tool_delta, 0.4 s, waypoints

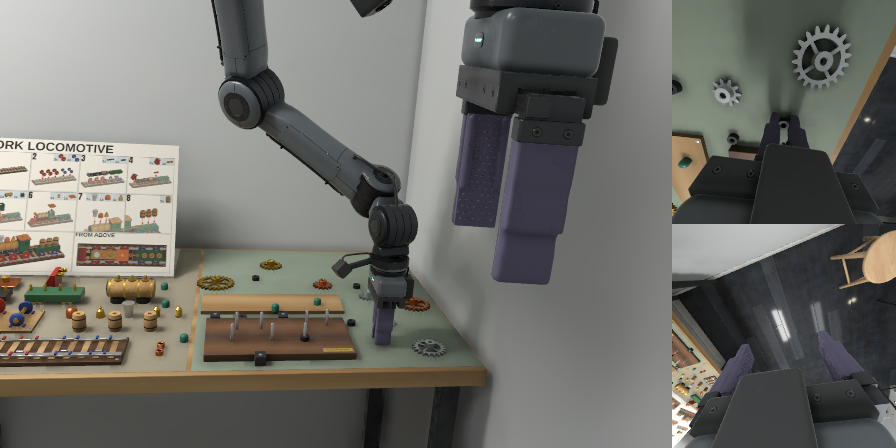R 103 100 356, 0 100 0, 2 0 -100, 94. L 119 499 1025, 0 100 0, 12 0 -99, 15. Base. Camera 514, 2 28 96, 100 -7 0

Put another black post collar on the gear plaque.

R501500501 L482502454500500500486 B500500499
